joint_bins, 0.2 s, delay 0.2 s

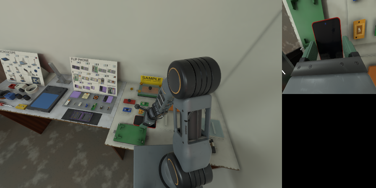R joints -11 25 142 85 25 31, 348 133 905, 9 44 -89, 98 -21 -1, 72. Torso joints 560. Base. Camera 17 164 1583, 64 -2 -77, -4 -100 0

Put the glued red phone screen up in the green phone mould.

94 135 127 179 124 109 165 128 128 128 128
